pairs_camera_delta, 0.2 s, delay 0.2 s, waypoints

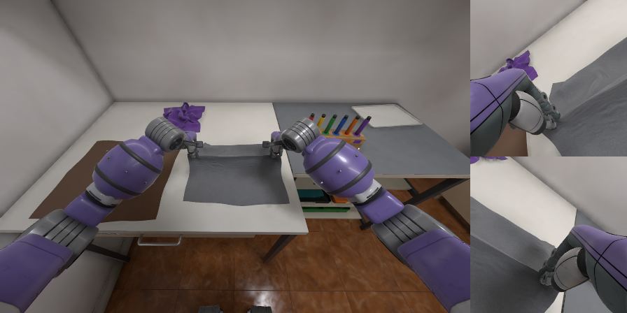R 151 -9 614, 0 64 77, 1 -77 64, 0, tips 15 41 124, 21 51 126, 6 51 125, -12 47 122. L -161 -10 613, 0 64 77, -1 77 -64, 0, tips 14 -40 125, 25 -49 125, 6 -51 125, -11 -43 56. Base. Head 0 49. Camera 1328, 0 -66 -75

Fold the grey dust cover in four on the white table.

R: position x=+0 y=-32 z=-35 rotation rx=-1.5 ry=+0.2 rz=+0.2 thumb thumb_x=+7 thumb_y=+45 thumb_z=-29 index index_x=-3 index_y=-29 index_z=-16 middle middle_x=-1 middle_y=-14 middle_z=-8 ring ring_x=+0 ring_y=+0 ring_z=+0 | L: position x=-1 y=-32 z=-35 rotation rx=-1.7 ry=-0.3 rz=+0.3 thumb thumb_x=+8 thumb_y=-46 thumb_z=-30 index index_x=-9 index_y=+23 index_z=-13 middle middle_x=-2 middle_y=+22 middle_z=-15 ring ring_x=+1 ring_y=+1 ring_z=+1 | base forward=+0 left=+0 turn_left=+0.0 | head pan=+0.7 tilt=+0.0
